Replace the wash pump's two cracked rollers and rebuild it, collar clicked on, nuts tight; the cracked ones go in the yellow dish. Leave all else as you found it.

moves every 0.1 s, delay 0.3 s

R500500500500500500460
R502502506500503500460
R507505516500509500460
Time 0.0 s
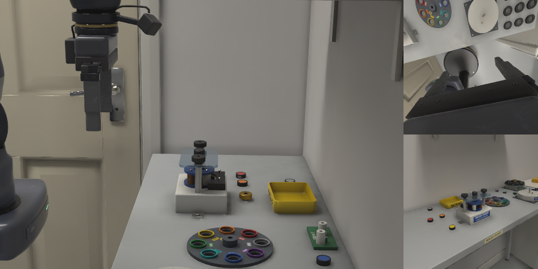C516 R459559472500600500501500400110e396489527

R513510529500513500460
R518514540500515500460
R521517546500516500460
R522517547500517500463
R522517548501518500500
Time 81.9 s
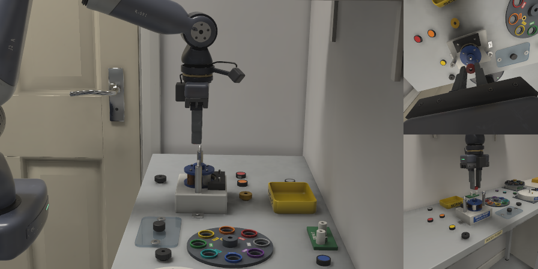C516 R493590558500600500497500400021e418494545

R471540501
R474543501
R479543500
R487537500
R493528500
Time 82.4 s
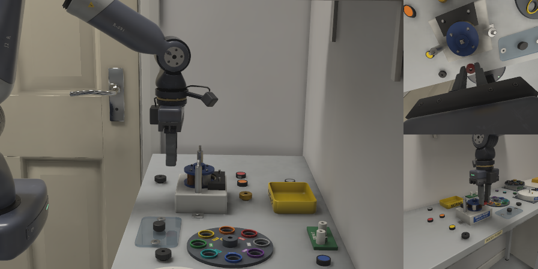C516 R478608558500600500497500400021e417494546

R497518499
R499510499
R500504499
hold
hold
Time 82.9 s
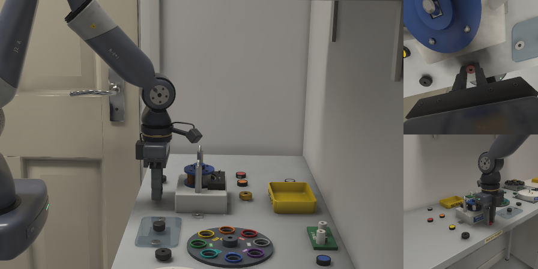C516 R473624558499600500497500400021e425498548

hold
hold
R500500500500500499511
hold
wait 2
R499495499
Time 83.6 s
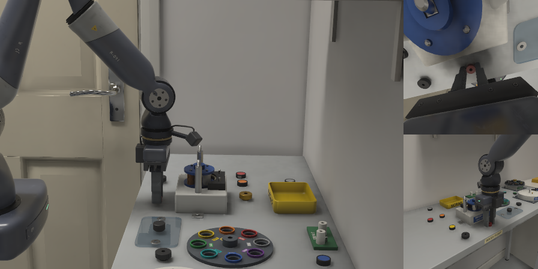C516 R473624558500600500497500400028e425498548

R499486499
R503474499
R507463499
R514458499500500501503
R523459499
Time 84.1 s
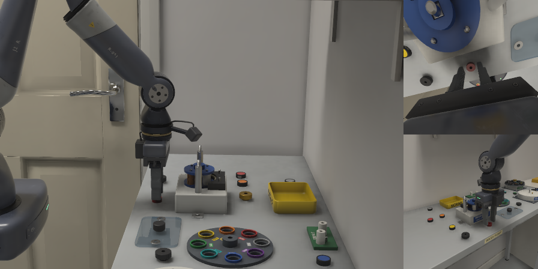C516 R474619558500600500497500400032e420496547

R531464499500500500500
R535471498
R533482498
R527494498
R517506499
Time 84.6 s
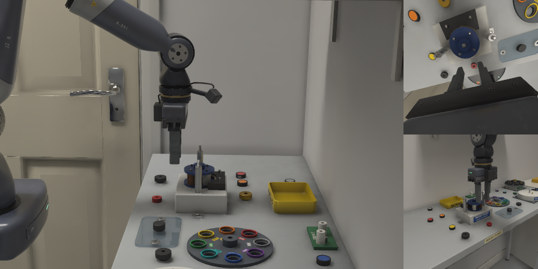C516 R487599558500600500497500400035e418494545

R510515499
R505518499
R501516499
R499510500
hold
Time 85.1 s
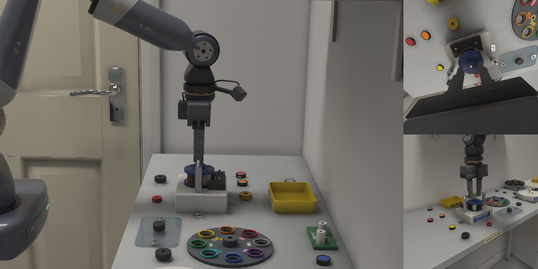C516 R496602557500600500497500400035e426499546

hold
R499499499500500500482
hold
hold
hold
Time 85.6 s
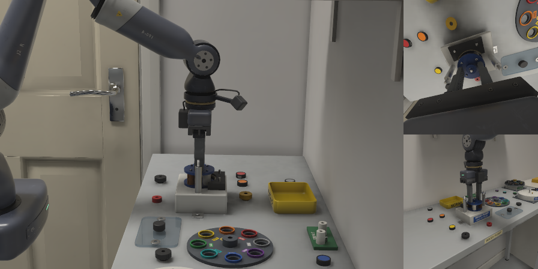C516 R496605557500600500497500400034e427499546

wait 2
R499494500
R499486500
R500474499
R501466498
R505468494
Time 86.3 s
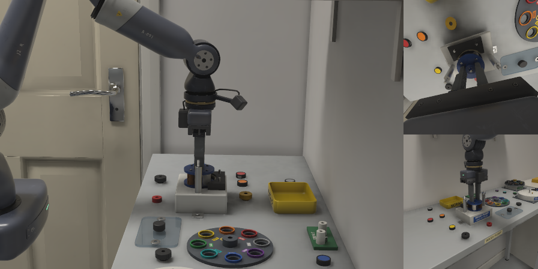C516 R496603557500600500497500400022e426499546

R511476489
R520491481
R527507474
R533519469
R535524466
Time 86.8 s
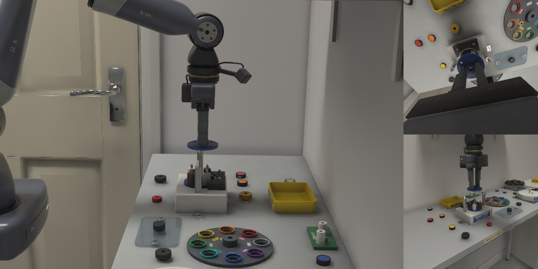C516 R498590555500600500498500400022e423497545

R534529466
R531532470
R524540477
R515546485
R506542493
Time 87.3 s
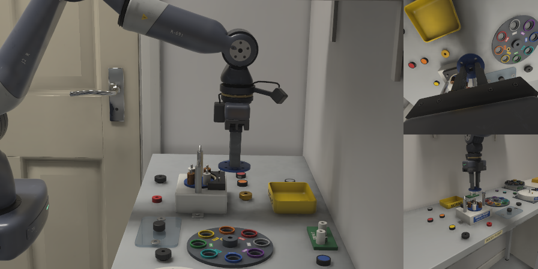C516 R518601538499600500497500400022e443510538

R501532497
R499520499
R499511500
R499504500
hold
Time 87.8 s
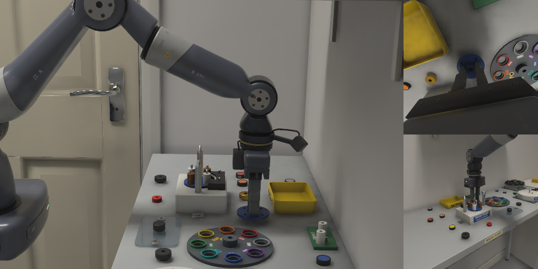C516 R524621532500600500497500400022e452520535

hold
hold
hold
R499499500
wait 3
R499499500500500500512
hold
hold
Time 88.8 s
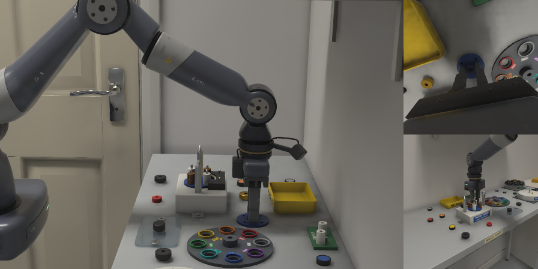C516 R524623532500600500497500400022e452520535

hold
R499496499
R499489500
R497478502
R491467506
R483461510500500500489
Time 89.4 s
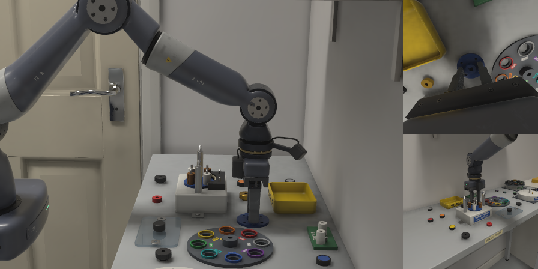C516 R524622532500600500497500400034e452519536

R475462516
R470467519
R467469521
R465470523
R466472522
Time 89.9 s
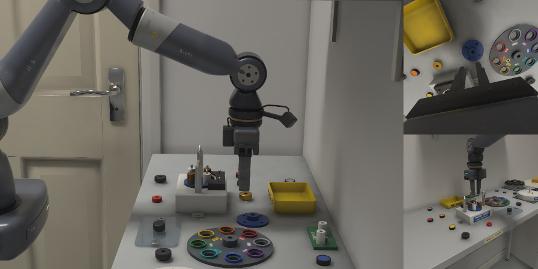C516 R516605538500600500497500400023e439507539

R467476521
R472485518
R477497514
R484511510
R490519506
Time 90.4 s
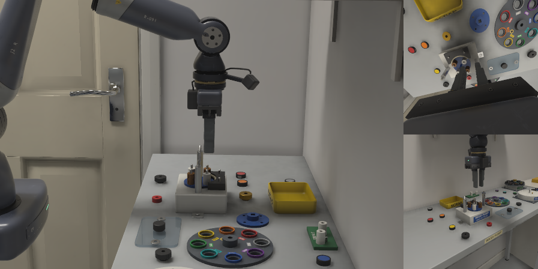C516 R499591548500600500497500400023e423497542

R495521503
R498516500
R500508499
hold
hold
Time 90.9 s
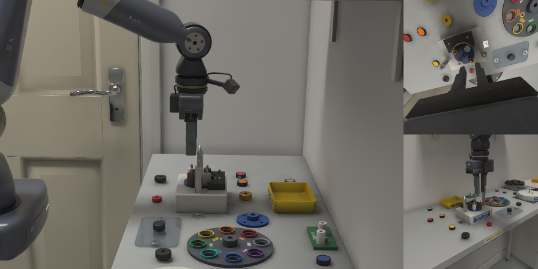C516 R492598553500600500497500400023e421496544

hold
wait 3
R499507499
R499515499
R499520499
R499519499
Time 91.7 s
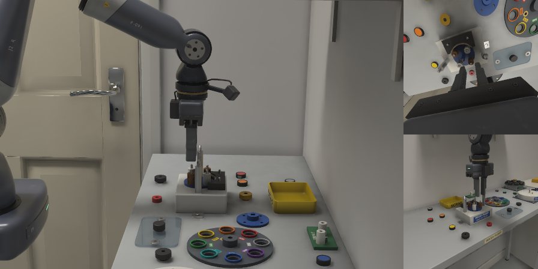C516 R492600553500600500497500400023e422496544

R499516500
R499510500
R499505500
hold
hold
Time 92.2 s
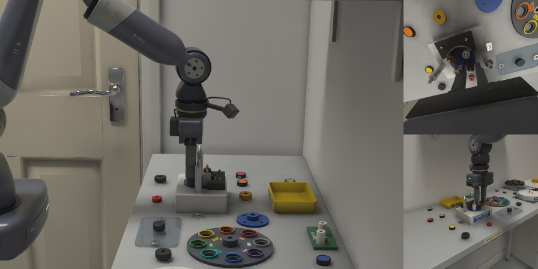C516 R492609553500600500497500400023e426499545

R500499499500500500486
hold
hold
hold
hold
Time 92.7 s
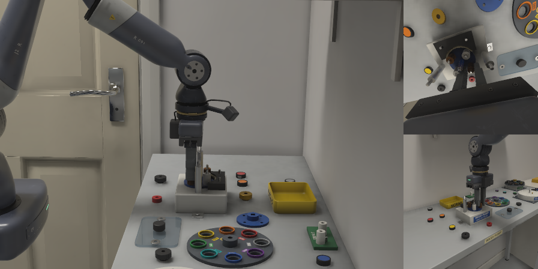C516 R492609553500600500497500400015e427499545

hold
R499492500
R499483500
R500470499
R502461499
R508462499
R517470499
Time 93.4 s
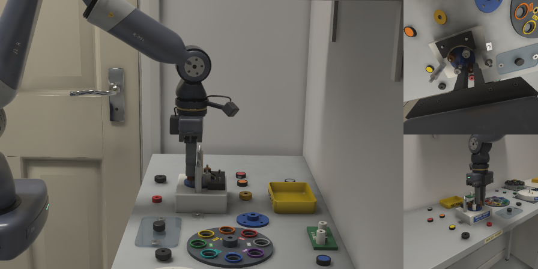C516 R492606553500600500497500400015e425498545

R529485499
R540498499
R548507498
R551512498
R553514498
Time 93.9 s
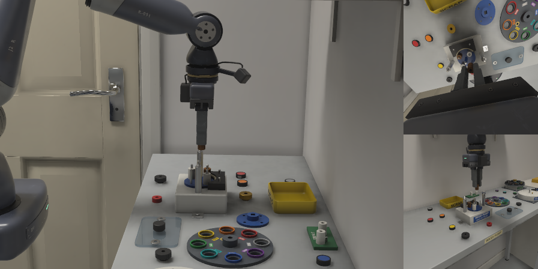C516 R499590553500600500497500400015e423497544

R552514497
R552514497
R550516498
R542523499
R531528499
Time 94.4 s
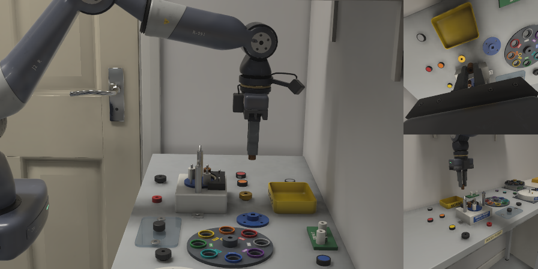C516 R529596552499600500497500400015e451519545

R518527499
R507521499
R501511499
R499503500
R499499500
